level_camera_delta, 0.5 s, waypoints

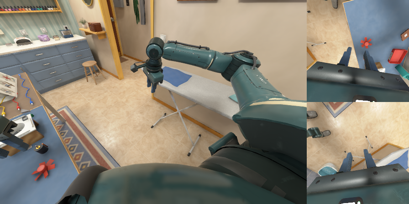R -12 323 448, -10 98 19, -48 -21 85, 36. L -431 324 125, 0 100 0, -91 0 -42, 39. Base. Camera 1406, 0 69 72, 100 0 0

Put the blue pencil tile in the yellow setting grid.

R500500500 L500500500500500500500 B595423635
